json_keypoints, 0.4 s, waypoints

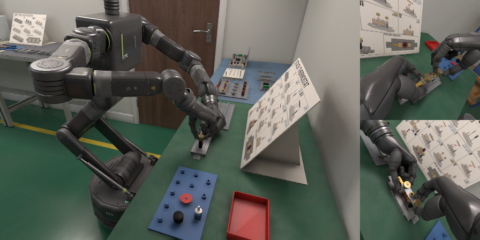R 509 -327 66, -1 0 -100, 86 51 -1, 15, tips 15 31 125, 24 61 125, 6 62 125, -9 40 66, -21 39 59. L 513 -266 34, -32 -82 -47, -93 36 0, 6, tips 16 -32 125, 16 -61 125, 7 -44 65, -10 -42 57, -21 -41 52. Base. Camera 628 -962 491, -25 83 -50, 95 30 1
{"right": {"points": [510.2, -327.3, 186.2, 494.3, -335.7, 66.3, 524.1, -318.1, 66.1], "thumb": [14.9, 31.5, 124.6], "index": [23.9, 60.8, 125.3], "middle": [6.2, 61.5, 125.5], "ring": [-9.5, 40.0, 66.0], "little": [-21.4, 39.1, 59.4]}, "left": {"points": [551.2, -166.7, 90.4, 501.4, -261.1, 34.0, 525.3, -270.3, 34.1], "thumb": [15.7, -31.8, 124.6], "index": [16.0, -60.7, 125.2], "middle": [6.7, -44.1, 64.7], "ring": [-10.0, -42.4, 57.4], "little": [-21.5, -40.9, 52.3]}, "base": [0.0, 0.0, 0.000]}

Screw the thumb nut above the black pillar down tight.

{"right": {"points": [510.0, -327.1, 185.6, 499.8, -329.3, 65.6, 519.0, -323.7, 65.6], "thumb": [15.5, 39.3, 122.7], "index": [23.2, 57.8, 124.8], "middle": [6.2, 57.6, 124.5], "ring": [-9.5, 40.1, 65.1], "little": [-21.2, 39.2, 59.2]}, "left": {"points": [552.3, -166.2, 89.9, 504.4, -261.4, 33.9, 523.0, -268.7, 33.9], "thumb": [17.2, -38.8, 123.1], "index": [16.5, -55.1, 123.0], "middle": [6.6, -44.2, 64.7], "ring": [-10.1, -42.6, 57.3], "little": [-21.1, -40.9, 52.3]}, "base": [-0.5, 0.5, 0.000]}
